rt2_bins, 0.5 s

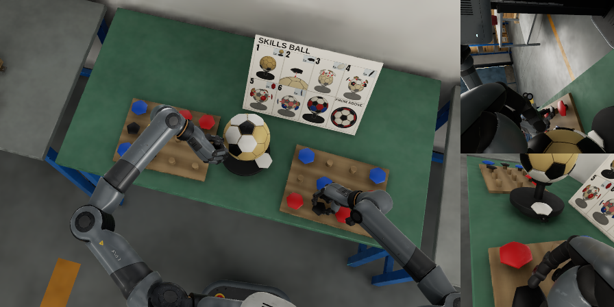R 472 -191 829, -27 27 -92, 74 67 -2, 13, tips 16 27 123, 25 67 125, 6 45 64, -14 43 56. L 575 152 995, 40 -66 -63, 88 48 6, 18, tips 17 -23 124, 26 -70 125, 6 -44 75, -13 -40 67. Base. Camera 103 66 2334, 32 4 -95, 13 -99 0

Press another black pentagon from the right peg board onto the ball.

0 128 128 128 128 128 128 255 128 128 128 128 128 128 128 128 128 128 128 128 130 123 130 136 132 128 207 128 128 128 128 128 128 128 128 128 128 128 128 128 128 128
